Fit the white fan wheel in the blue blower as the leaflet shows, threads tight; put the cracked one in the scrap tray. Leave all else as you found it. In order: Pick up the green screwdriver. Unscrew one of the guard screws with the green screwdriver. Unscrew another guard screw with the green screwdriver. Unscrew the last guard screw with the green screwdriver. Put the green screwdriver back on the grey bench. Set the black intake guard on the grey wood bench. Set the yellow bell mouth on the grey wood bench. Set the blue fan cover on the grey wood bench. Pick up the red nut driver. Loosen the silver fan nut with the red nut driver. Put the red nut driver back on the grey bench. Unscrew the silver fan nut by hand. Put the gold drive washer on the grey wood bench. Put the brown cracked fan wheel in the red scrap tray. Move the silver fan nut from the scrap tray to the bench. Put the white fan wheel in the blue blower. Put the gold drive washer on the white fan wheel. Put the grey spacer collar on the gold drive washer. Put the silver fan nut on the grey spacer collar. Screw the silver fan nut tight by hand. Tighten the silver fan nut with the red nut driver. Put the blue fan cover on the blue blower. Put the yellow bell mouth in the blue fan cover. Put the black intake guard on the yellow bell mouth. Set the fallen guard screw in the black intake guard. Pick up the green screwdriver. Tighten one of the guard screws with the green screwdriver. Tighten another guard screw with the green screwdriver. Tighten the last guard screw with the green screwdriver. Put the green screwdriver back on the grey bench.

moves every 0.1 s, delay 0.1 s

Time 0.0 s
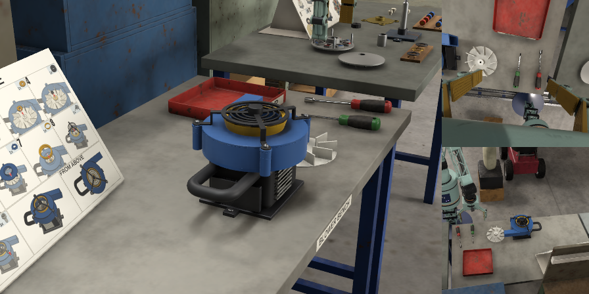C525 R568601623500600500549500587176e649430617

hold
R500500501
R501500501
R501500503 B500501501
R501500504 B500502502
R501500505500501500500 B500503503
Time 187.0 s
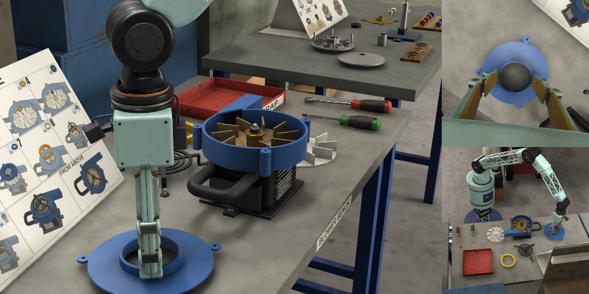C525 R471650467501600500492500600097e558488489

R500502500
R501500500
hold
hold
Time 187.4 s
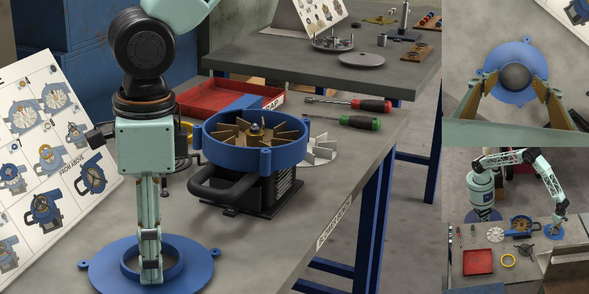C525 R472651467500600500492500600097e557488489

hold
R500501500500500500525
hold
hold
R500500500
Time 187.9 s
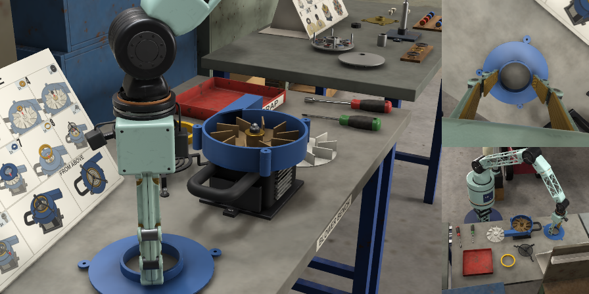C525 R472652467500600500492500600105e557488489

hold
hold
R500496500
R500490500
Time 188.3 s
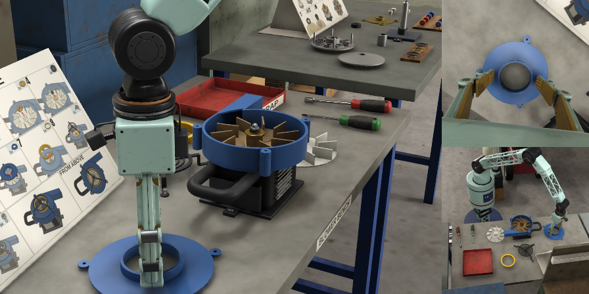C525 R472651467500600500492500600123e557489489

R501478502500500500460
R502465505500500500460
R505454509500501500460
R509449512500501500460
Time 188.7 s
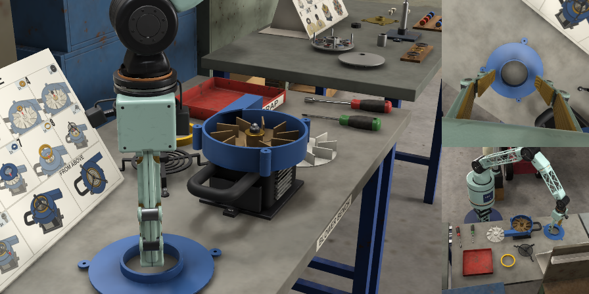C525 R472641468499600500492500600111e560483490

R513450518500501499460
R517453524500502499468
R521462532501503498500
R526471538501503498500
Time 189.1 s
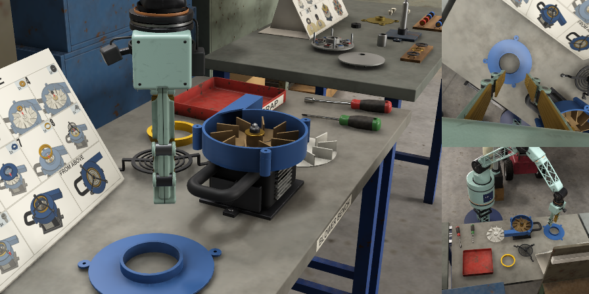C525 R478621476498600499495501600058e571468496

R530481543501503498500
R532488546500503498500
R533494546500503498500
R532498547501503498500
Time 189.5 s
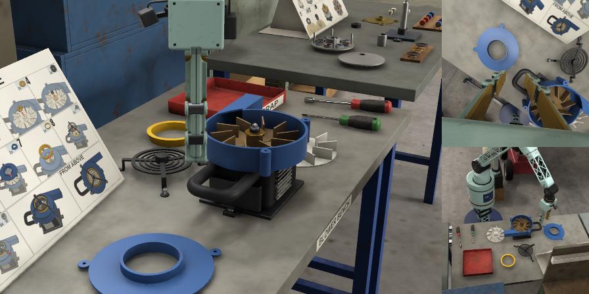C525 R491613493499600499499501600058e582456506

R533499547502504498500
R533499547501504498500
R533500547501504498500
R532500548501503499500
